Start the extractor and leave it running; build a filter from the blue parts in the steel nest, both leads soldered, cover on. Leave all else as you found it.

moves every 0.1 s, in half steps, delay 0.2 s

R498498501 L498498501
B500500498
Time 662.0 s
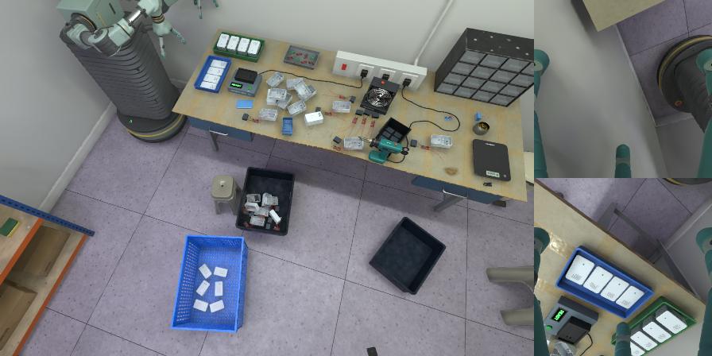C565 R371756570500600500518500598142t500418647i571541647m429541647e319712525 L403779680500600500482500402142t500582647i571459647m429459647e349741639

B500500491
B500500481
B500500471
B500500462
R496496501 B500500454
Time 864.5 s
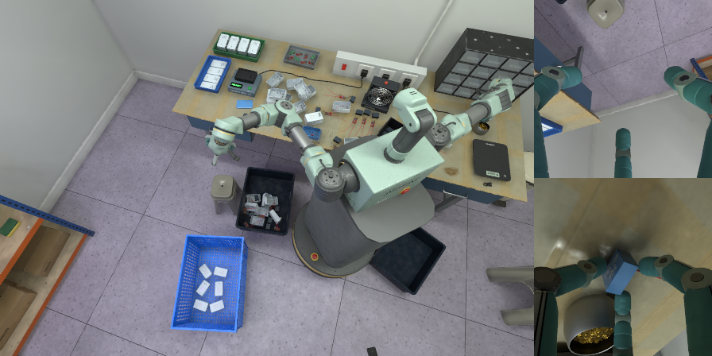C565 R793809484527596503594474479036t500473647i523513647m477513646e734722436 L449754401469594516478509403088t500552647i545474647m455474647e520725428

hold
hold
hold
hold
hold
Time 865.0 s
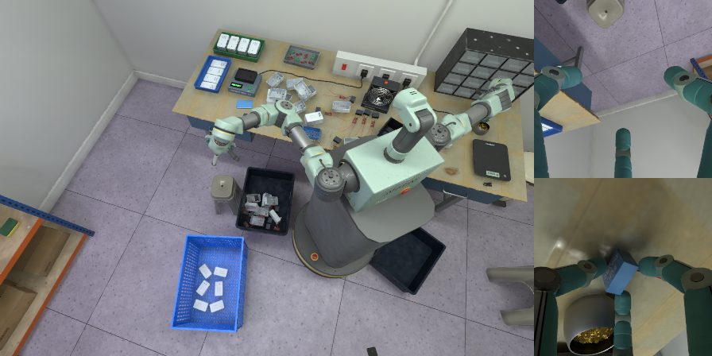C565 R793809484527596503594474479036t500473647i523513647m477513646e734722436 L449754401469594516478509403088t500552647i545474647m455474647e520725428

hold
hold
hold
Rt500506500i495497500m504498500
R499496496
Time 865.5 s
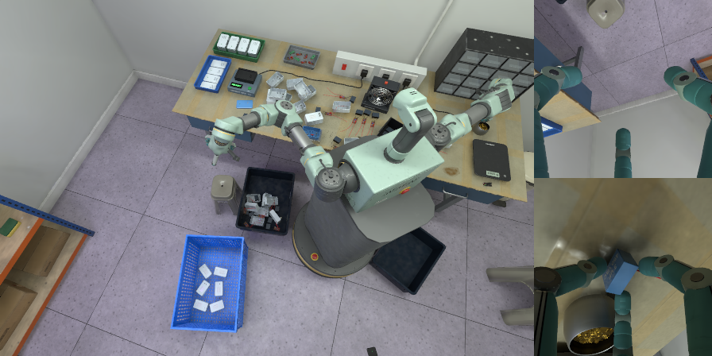C565 R793809484527596503594474479036t500473647i523513647m477513646e734722436 L449754401469594516478509403088t500552647i545474647m455474647e520725428

Rt500506500m504498500
Rt500504500i496498500m504498500
R499494496t500502499i498499499m502499499
Rt500505498i494496497m506496497
Rt500506497i493495496m506495496
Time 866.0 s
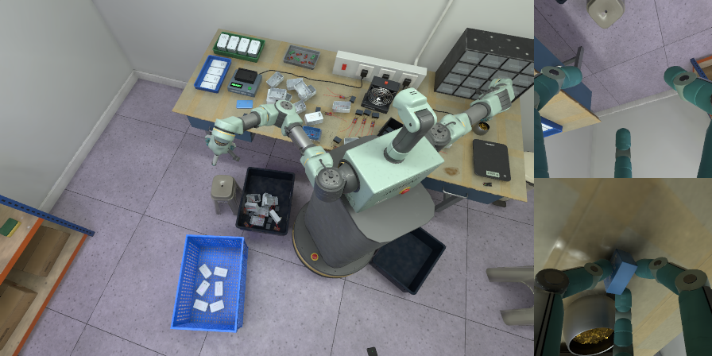C565 R794809484527596503594474479026t500479647i517510647m482511647e734722436 L449754401469594516478509403088t500552647i545474647m455474647e520725428

Rt500507497m506495497
Ri496496498
Rt500506498i499497500m501498500
hold
Ri499496499m500497500
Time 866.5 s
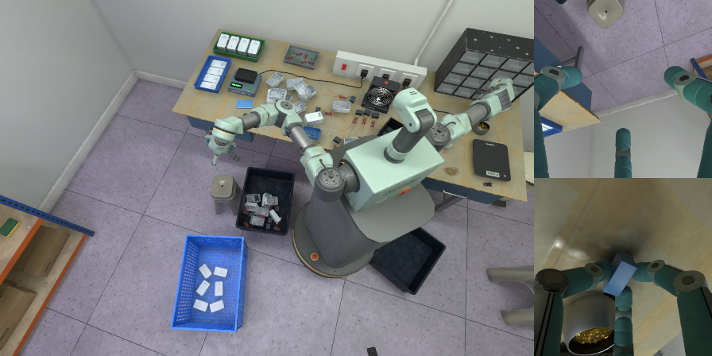C565 R794809484527596503594474479021t500480647i514510645m485510645e734722436 L449754401469594516478509403088t500552647i545474647m455474647e520725428

Rt500505498i497497498m502497499
hold
hold
hold
R497490497
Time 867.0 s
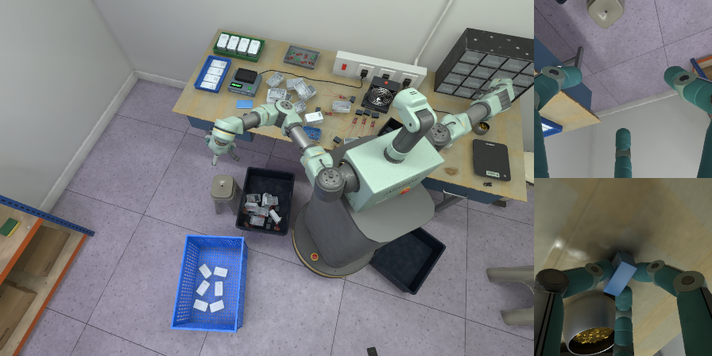C565 R794809484527596503594475479021t500480647i514510645m485510645e734722436 L449754401469594516478509403088t500552647i545474647m455474647e520725428

R496486495
R490476495
R483468494
R464462494e531492441 Le501502502
R448458494500500500500e533492434 Le501502502
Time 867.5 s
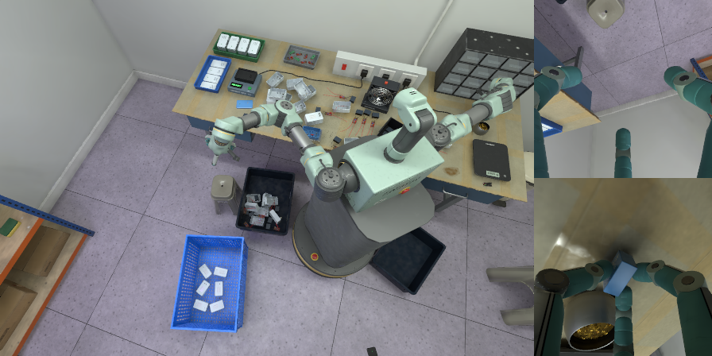C565 R793807484527596503594475479021t500480647i514510645m485510645e736721433 L449754401469594516478509403088t500552647i545474647m455474647e520725428

R427456493501500502500e534490432
R408458494501498504500
R389466495503498507500
R376476495504500511500i497495498m503497498
R374490494504500516500t500506497i496495498m504497498
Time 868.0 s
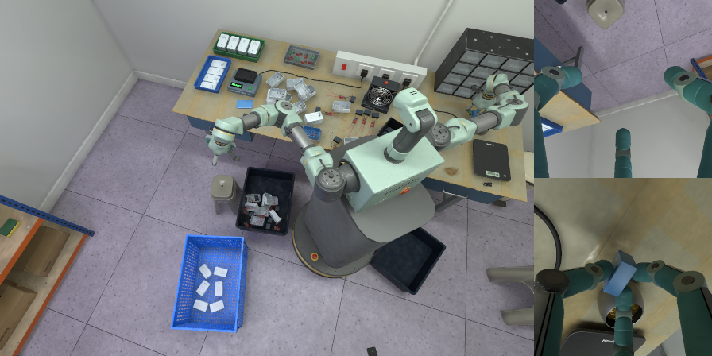C565 R778800483524597503595477479021t500480647i514510645m485510645e742719418 L449754401469594516478509403088t500552647i545474647m455474647e520725427

R378502493504500518500t500506498i497495499m503497499
R390514492504500516500i498496499m502498499e503506490
R405522493502500512500t500505498m501498500e500508496
R425528494501500508500
R445530495
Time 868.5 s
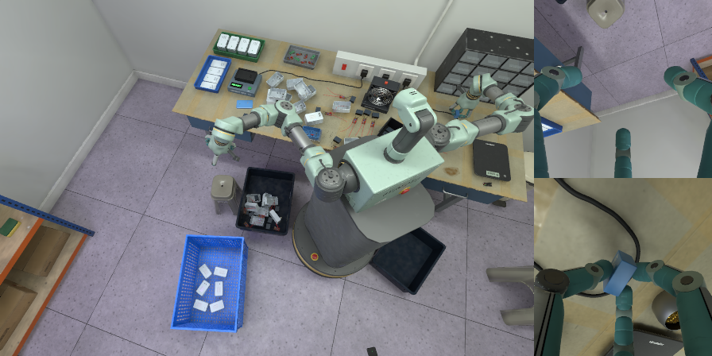C565 R757801483516599505597486478020t500480647i514510646m486510645e744718413 L449754401469594516478509403088t500552647i545474647m455474647e520725427

R460526496
R473518497
R484510497
hold
hold
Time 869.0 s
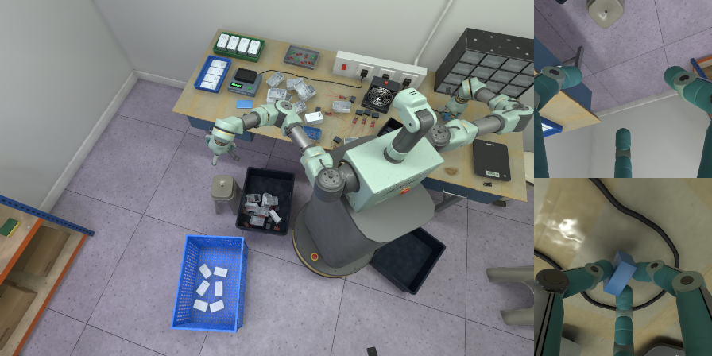C565 R747806482513599505597488478020t500480647i514510646m486510645e744719414 L449754401469594516478509403088t500552647i545474647m455474647e520725428

hold
hold
hold
hold
R501498497
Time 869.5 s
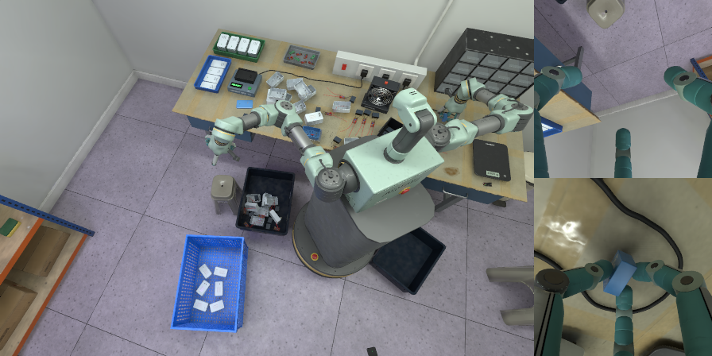C565 R746807483513599506597489478020t500480647i514510646m486510645e744719415 L449754401469594516478509403088t500552647i545474647m455474647e520725428

hold
hold
hold
hold
hold
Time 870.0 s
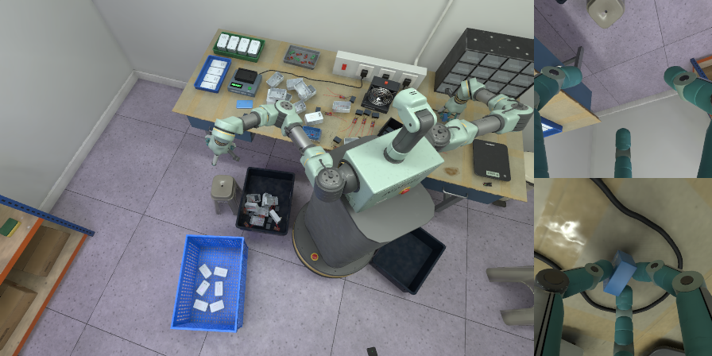C565 R747807483513599506597489478020t500480647i514510646m486510645e744719415 L449754401469594516478509403088t500552647i545474647m455474647e520725428

hold
hold
hold
hold
hold
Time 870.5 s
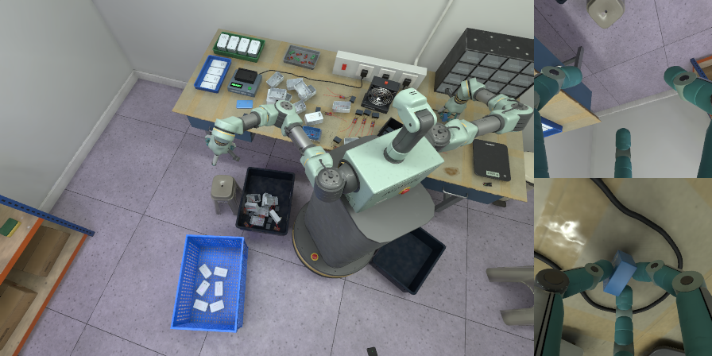C565 R747807483513599506597489478020t500480647i514510646m486510645e744719415 L449754401469594516478509403088t500552647i545474647m455474647e520725428

hold
hold
hold
hold
hold
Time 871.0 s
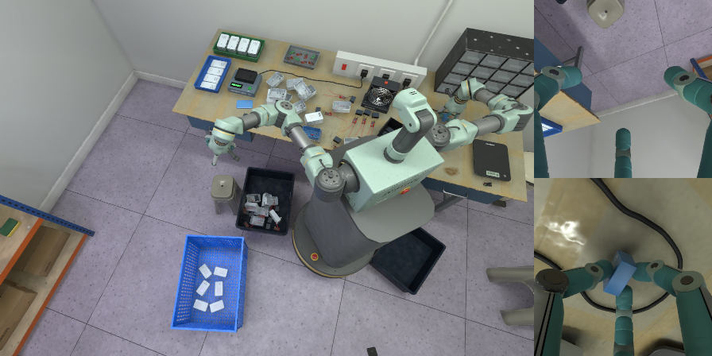C565 R747807483513599506597489478020t500480647i514510646m486510645e744719415 L449754401469594516478509403088t500552647i545474647m455474647e520725428

hold
hold
R499500498
R499504496503500501500
R499508496
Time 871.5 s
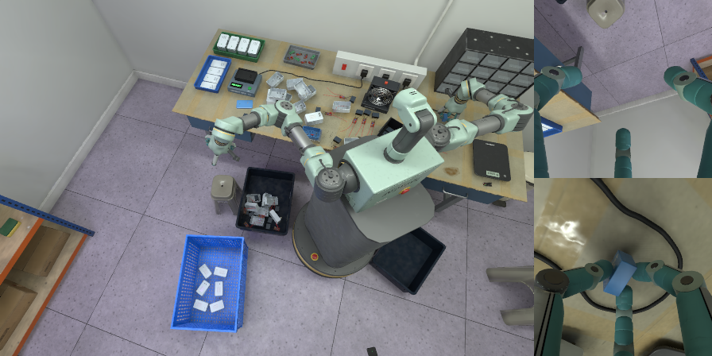C565 R747807483513599506597489478020t500480647i514510646m486510645e744719415 L449754401469594516478509403088t500552647i545474647m455474647e520725428

R499506496
R499504498
R499500498501500502500
hold
R499498498
